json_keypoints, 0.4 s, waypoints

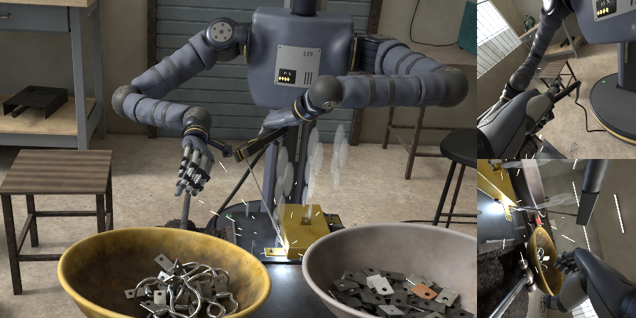R 610 -205 725, 72 -27 -64, 65 59 48, 55, tips 15 12 124, 21 82 125, 4 82 125, -12 82 121, -28 85 109. L 418 -15 767, -15 -1 -99, 46 88 -8, 0, tips 62 -97 79, 22 -42 61, 5 -44 80, -11 -34 70, -29 -46 76. Base. Camera 1660 26 1296, -90 -10 -42, -14 99 6
{"right": {"points": [524.1, -172.7, 801.7, 585.9, -227.3, 706.7, 634.6, -182.6, 742.5], "thumb": [15.1, 11.6, 124.3], "index": [21.2, 81.7, 125.3], "middle": [4.3, 81.8, 125.3], "ring": [-12.3, 82.0, 121.5], "little": [-27.8, 84.5, 109.3]}, "left": {"points": [436.3, -13.2, 885.9, 423.0, -6.1, 766.4, 413.8, -23.8, 768.1], "thumb": [62.5, -97.1, 79.3], "index": [22.4, -41.6, 61.4], "middle": [5.3, -43.6, 80.4], "ring": [-10.8, -34.1, 69.9], "little": [-28.7, -45.5, 76.0]}, "base": [0.0, 0.0, 0.000]}

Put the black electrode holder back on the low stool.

{"right": {"points": [523.8, -172.7, 802.0, 585.5, -227.4, 707.0, 634.5, -182.5, 742.9], "thumb": [15.2, 11.3, 124.3], "index": [21.3, 81.8, 125.3], "middle": [4.3, 81.3, 125.2], "ring": [-12.2, 82.2, 121.5], "little": [-27.9, 84.6, 109.3]}, "left": {"points": [435.1, -14.1, 887.7, 422.5, -6.1, 768.1, 412.7, -24.5, 769.8], "thumb": [64.8, -95.3, 80.1], "index": [22.4, -42.9, 60.0], "middle": [5.1, -44.9, 76.5], "ring": [-10.9, -34.5, 66.4], "little": [-28.8, -45.9, 74.7]}, "base": [-0.1, 0.0, 0.000]}
